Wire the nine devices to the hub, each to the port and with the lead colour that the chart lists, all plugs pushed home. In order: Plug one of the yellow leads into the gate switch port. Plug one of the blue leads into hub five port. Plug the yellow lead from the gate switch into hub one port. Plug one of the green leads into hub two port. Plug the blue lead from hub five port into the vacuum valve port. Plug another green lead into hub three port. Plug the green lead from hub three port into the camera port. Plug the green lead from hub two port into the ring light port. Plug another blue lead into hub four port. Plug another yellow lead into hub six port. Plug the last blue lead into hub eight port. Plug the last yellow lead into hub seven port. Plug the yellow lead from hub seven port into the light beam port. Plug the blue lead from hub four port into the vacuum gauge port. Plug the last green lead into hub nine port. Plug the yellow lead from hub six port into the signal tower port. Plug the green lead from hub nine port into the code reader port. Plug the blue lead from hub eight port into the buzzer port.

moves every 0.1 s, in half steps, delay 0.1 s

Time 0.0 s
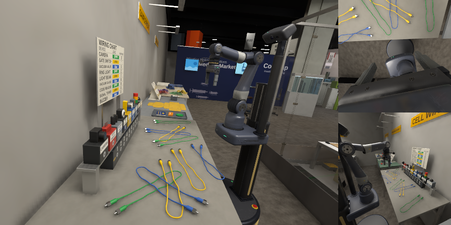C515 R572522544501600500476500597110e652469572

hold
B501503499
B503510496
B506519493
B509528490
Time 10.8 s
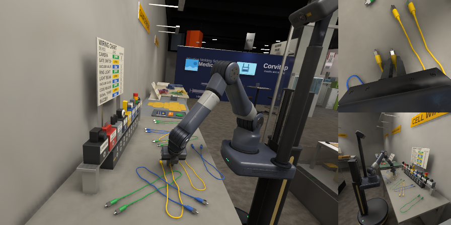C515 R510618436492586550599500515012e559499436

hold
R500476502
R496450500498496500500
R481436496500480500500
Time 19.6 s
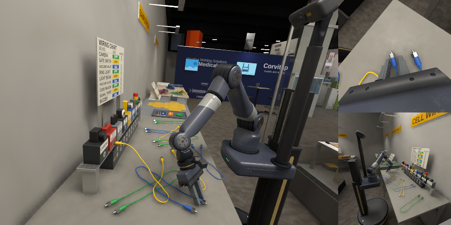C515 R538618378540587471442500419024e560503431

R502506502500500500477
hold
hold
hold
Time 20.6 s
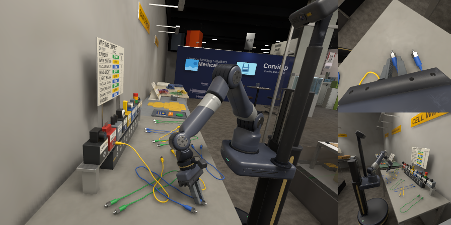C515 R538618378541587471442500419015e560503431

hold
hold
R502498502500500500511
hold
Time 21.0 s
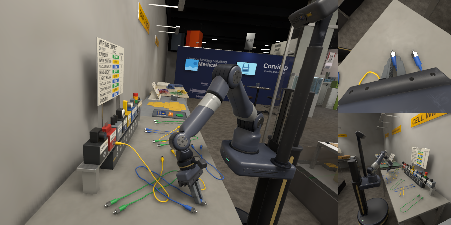C515 R538618378541587471442500419012e560503431

hold
hold
hold
R498500504
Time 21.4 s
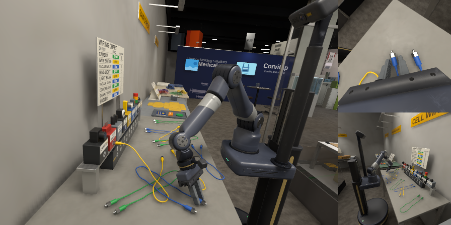C515 R538617378541587471442500419023e560503431

R495502509
R493504509
R495506507500500500477
hold
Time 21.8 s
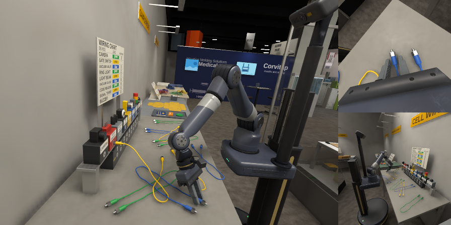C515 R537618379541586471442500419023e559503431

hold
hold
hold
hold
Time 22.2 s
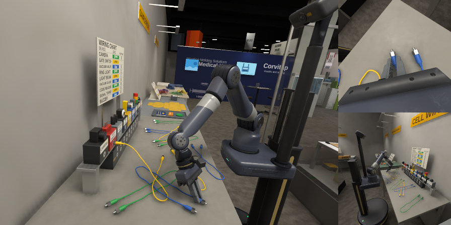C515 R537618379542586471442501419013e559503431

hold
hold
hold
hold
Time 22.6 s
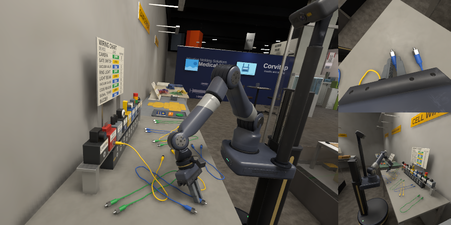C515 R537618379542586471442501418012e559503431

hold
hold
hold
R496478502
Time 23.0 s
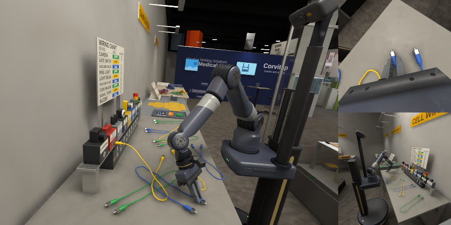C515 R537618379542586471442501418012e559503431

R493450509500506504500
R482440534500524502500
R464450562500542500500
R449470586500558500500
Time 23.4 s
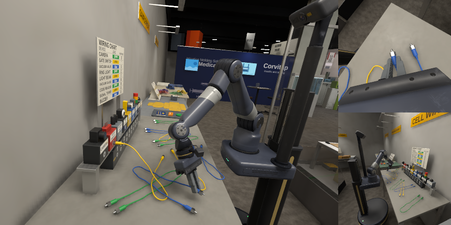C515 R535610382538587468436500423012e562497436

R438488601500568500500
R433496608500574500500
R435496606500572500500
R435496609500572500500
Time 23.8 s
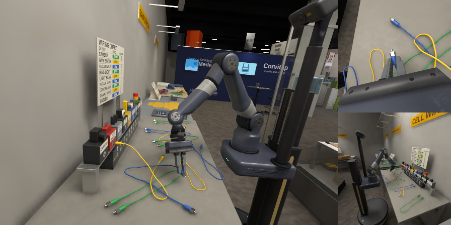C515 R520605406515587452405500469012e562489452

R433496612500572500500
R435496609502572502500
R434496614502572502500
R434496614502572500500
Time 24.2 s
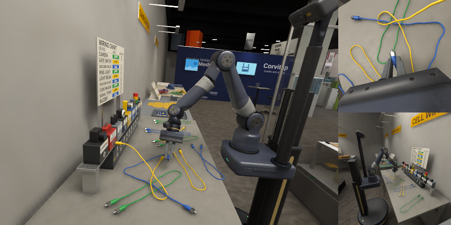C515 R505605430488587452403500525012e563486465

R434496614502572500500
R432496616500574502500
R434496618500574502500
R436496617502574500500
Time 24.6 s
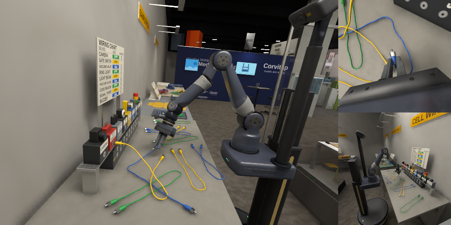C515 R490604455465587465430500572012e563485474

R436494617502572500500
R436494613500570500500
R439498605500566500500
R435506585502552502500
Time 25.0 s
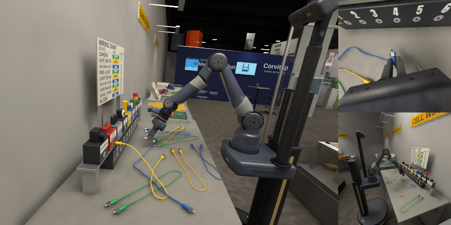C515 R476604480453587488477501597013e561487481

R430514564502538502500
R436520537502522500500
R449520513500510500500
R472512501
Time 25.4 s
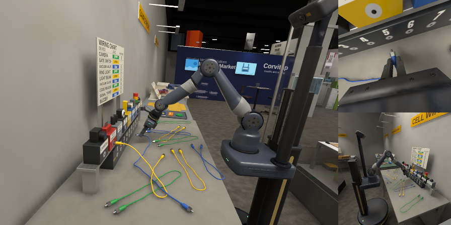C515 R462607492452588501502500600013e553495484

hold
hold
hold
hold
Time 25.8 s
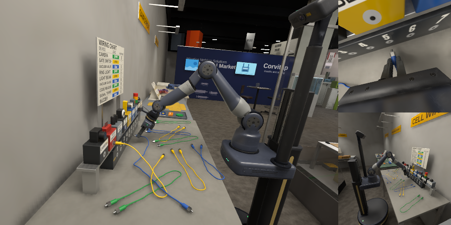C515 R459608492451587501502501600013e550498484

hold
hold
R502498498
hold
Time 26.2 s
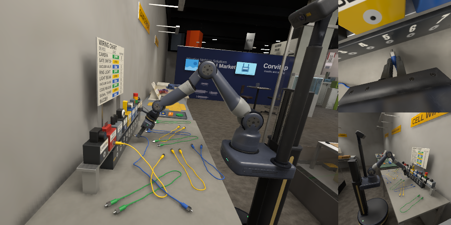C515 R459608492451587501502501600013e550498484

hold
hold
hold
hold
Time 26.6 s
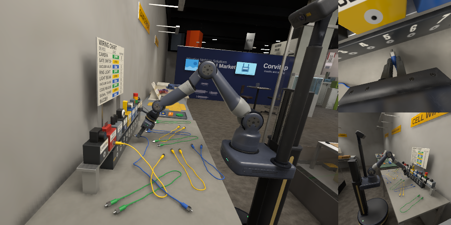C515 R459608492451587501502501600013e550498484

hold
hold
hold
hold
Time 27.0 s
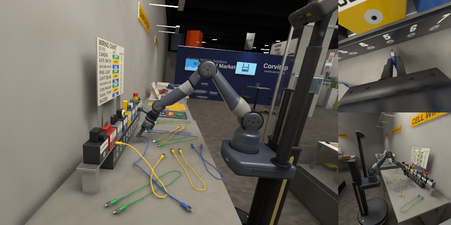C515 R459608492451587501502501600013e550498484

hold
R494498503502500498500
R486498503502500496500
R484498502
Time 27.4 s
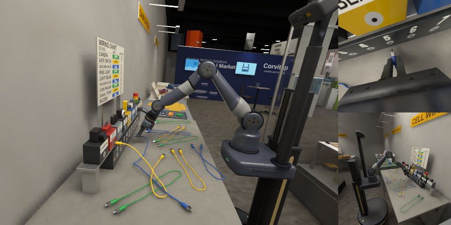C515 R458608492452588501502500600013e550498483

R484498502
R486498501
R488498501
R490498499500500502500
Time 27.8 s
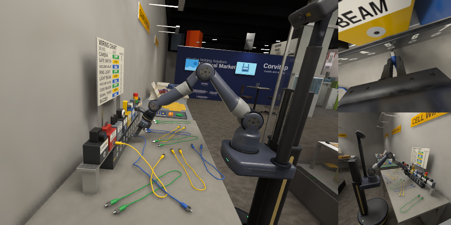C515 R455608492453588501502500600013e548501484

R488496499
R486494501
R486494501
R486494501
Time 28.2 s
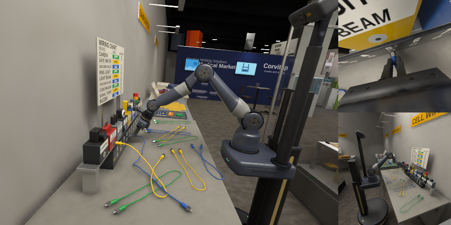C515 R453608492454589501502500600013e546502483

R486492501501500506500
hold
R490492501
hold
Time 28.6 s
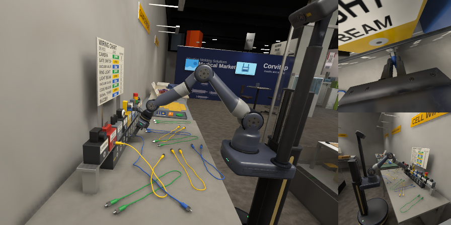C515 R452608492453588501502500600012e546503484

hold
hold
hold
hold
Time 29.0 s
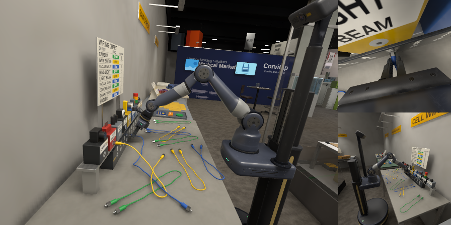C515 R452608492453588501502500600012e546503484

hold
hold
hold
hold
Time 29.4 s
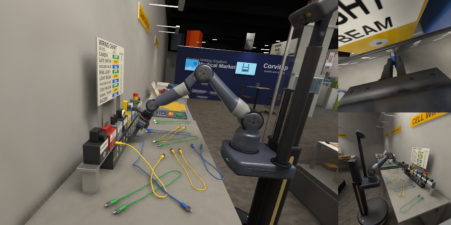C515 R452608492453588501502500600012e546503484

R490492501
R488490501
R484490502499500506500
R482490502
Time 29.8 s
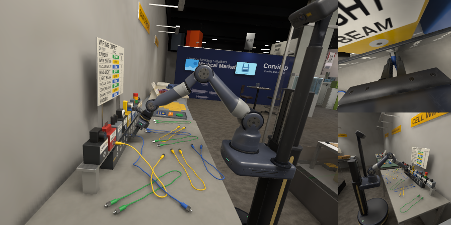C515 R452608492454589501502500600012e546503484

R482490502501500508500
hold
hold
hold
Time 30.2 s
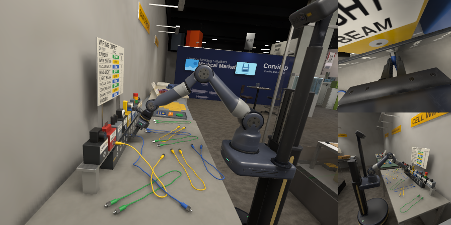C515 R452608492454589501502500600012e545503484

hold
hold
hold
hold
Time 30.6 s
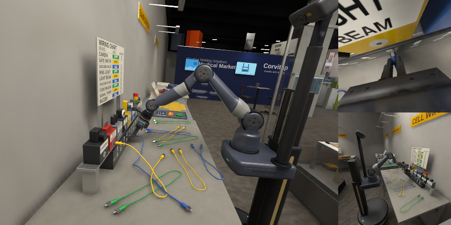C515 R452608492454589501502500600012e545503484

hold
hold
hold
hold
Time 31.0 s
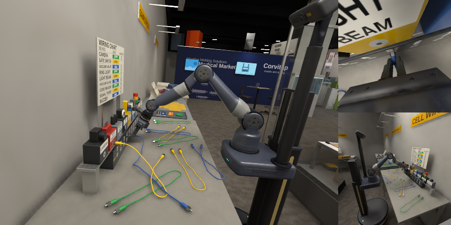C515 R452608492454589501502500600012e545503484

hold
hold
hold
hold
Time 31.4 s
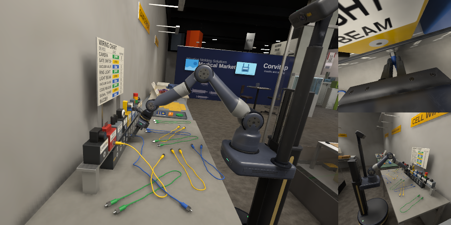C515 R452608492454589501502500600012e545503484

hold
hold
hold
hold
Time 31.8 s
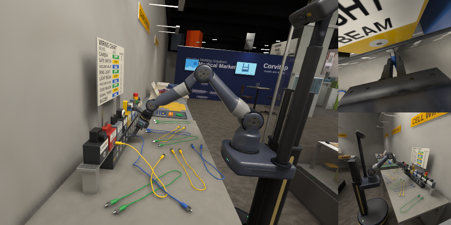C515 R452608492454589501502500600012e545503484

hold
hold
hold
R492494501500500504500
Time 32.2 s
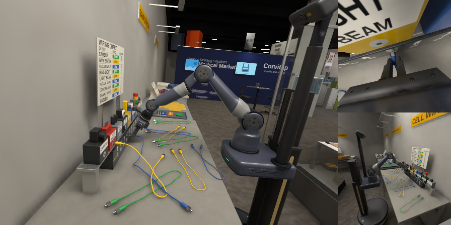C515 R452608492454589501502500600012e545503484

R500496500500500502514
R502498500500500500512
hold
R504498502
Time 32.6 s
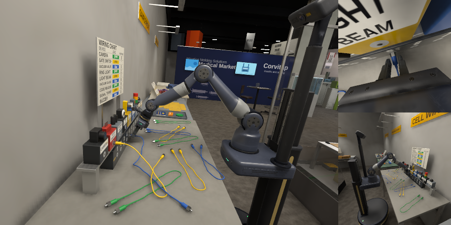C515 R451608492454589501502500600024e546503484

R506494501
R516474500
R528456497500504502500
R539450486500518502500
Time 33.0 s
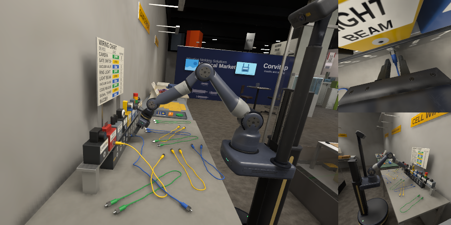C515 R454605492454589501502500600024e547501483

R545458473500532500506
R543476465500542500500
R538494462500548502500
R538504458500552502500
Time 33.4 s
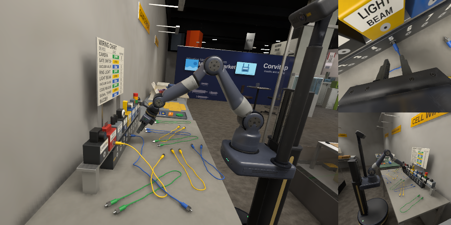C515 R462598486455588513527500596030e555492478

R543504453498558500500
R549502447498568500500
R556504440500576502500
R559506435502580502500
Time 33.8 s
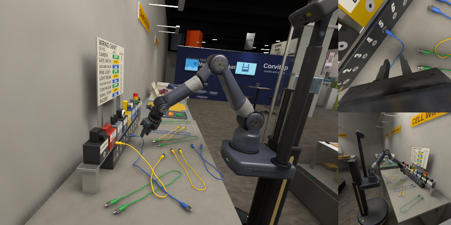C515 R472599475465588532568500574030e557491467

R563506433500582502500
R565508431500584502500
R565510431500584500500
R562512437500576500500
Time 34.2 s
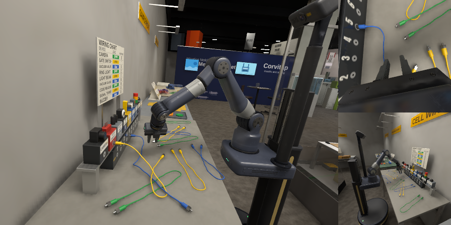C515 R484600462486587547596500528030e555494455

R557516446500568500500
R545524465500552500500
R531530485500534498500
R516520498
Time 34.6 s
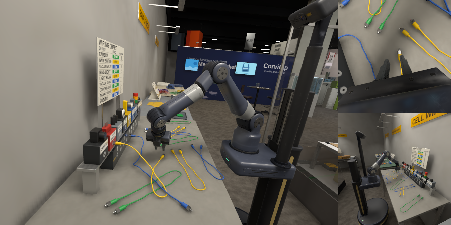C515 R496604450510586549598501479030e552500448

R506506501498506500500
hold
R502498502500500500500
hold
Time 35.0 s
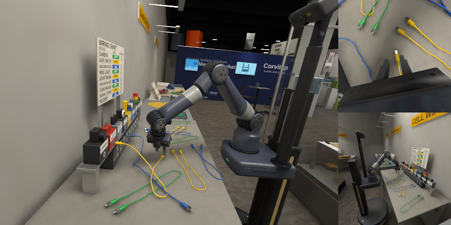C515 R498607450514587548596500471030e551502447

hold
hold
hold
hold
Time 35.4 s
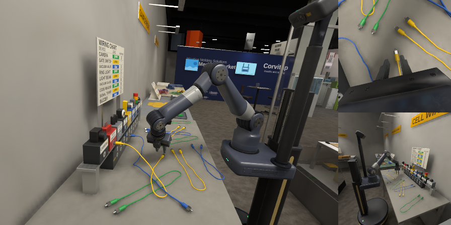C515 R498607450514586548596500472030e551502447

hold
hold
hold
hold
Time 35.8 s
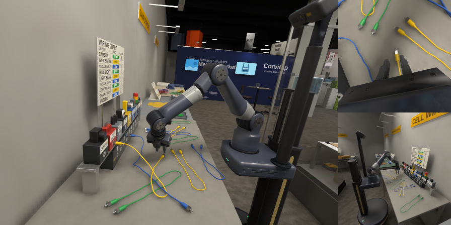C515 R498607450514586548596500472030e551502447

hold
hold
hold
hold
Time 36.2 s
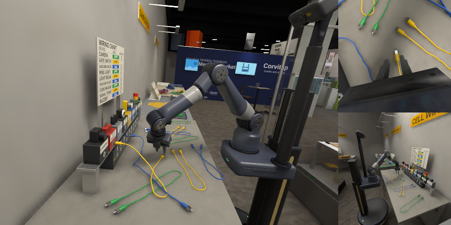C515 R498607450514586548596500472030e551502447

hold
hold
hold
hold
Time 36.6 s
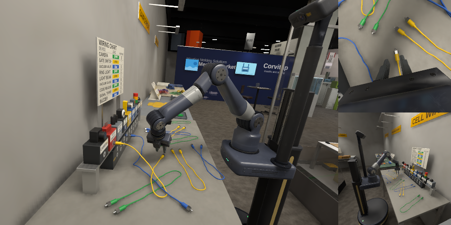C515 R498607450514586548596500472030e551502447

R509510509500510500493
R516522514500518500500
R513528513498516500500
R509528507498508500500
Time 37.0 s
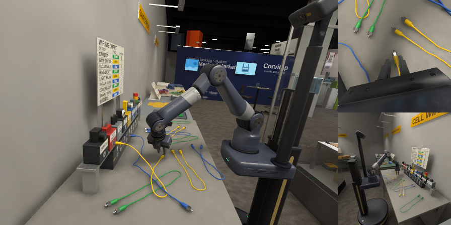C515 R499610451518586547594500465023e550503448

R505526506500504500500
R502522502
R502518502
R502514502
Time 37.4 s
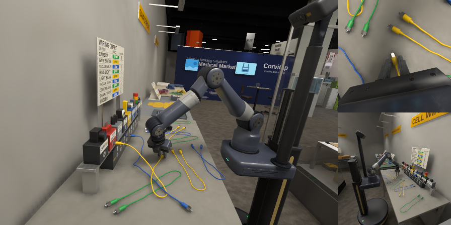C515 R500616452520586546592500461023e547506448

R500510502
R500508500
R500506500
hold
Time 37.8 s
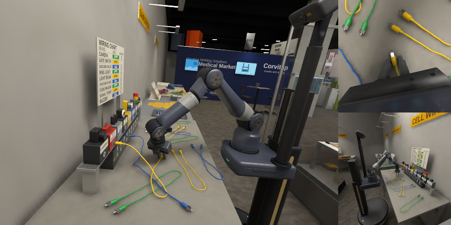C515 R500618452520586546592500461023e546508447

R500506502498500500477
hold
hold
R504506502500500500500
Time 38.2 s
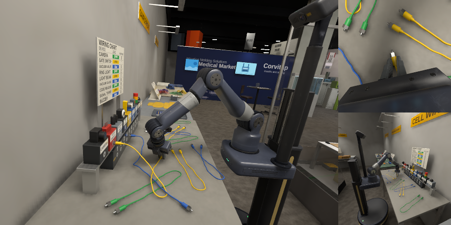C515 R500618452520587546592500461014e546508448

hold
hold
hold
hold
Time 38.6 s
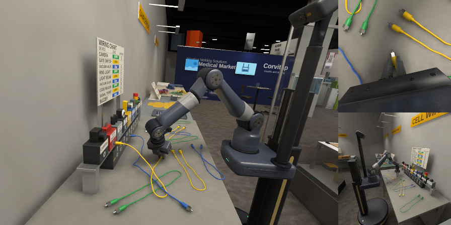C515 R500618452520586546592500461012e546508447

hold
hold
hold
hold
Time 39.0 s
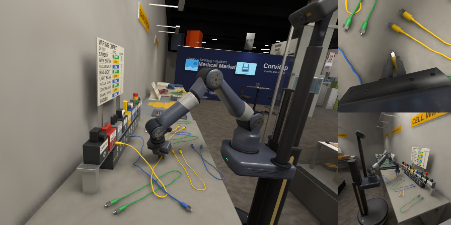C515 R500618452520586546592500461012e546508447

hold
hold
hold
hold
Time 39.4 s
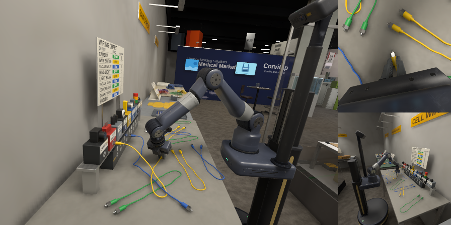C515 R500618452520586546592500461012e546508447

hold
hold
hold
hold
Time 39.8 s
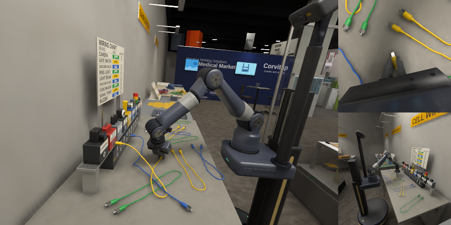C515 R500618452520586546592500461012e546508447

hold
R502476502500498500500
R500450500500494502500
R485438496498472504500
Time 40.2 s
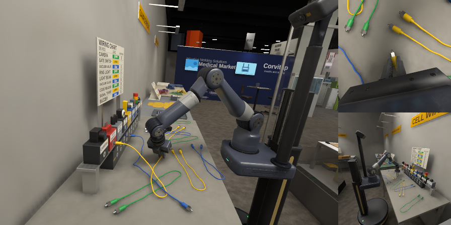C515 R500614452519586547593500462012e547507448

R471450489499450506500
R458470482499434508500
R450486479499424510500
R449492477497420510500
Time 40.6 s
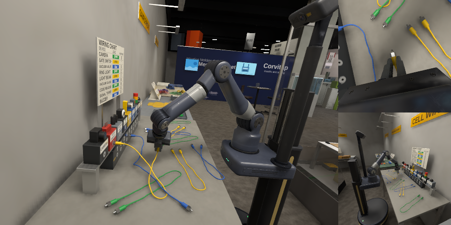C515 R492606449495587548600505502012e554499447

R451494475495420511500
R451494473493420509500
R453494471491420507500
R457494472490422505500
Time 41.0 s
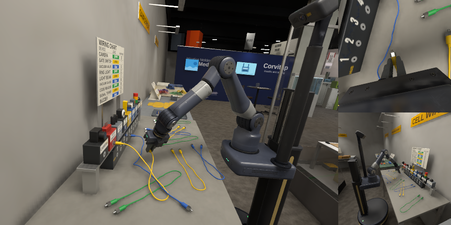C515 R481605443464588532580512558013e558494448

R459492470490424505500
R465494474490432503500
R472494479492442503500
R472494483492450503500
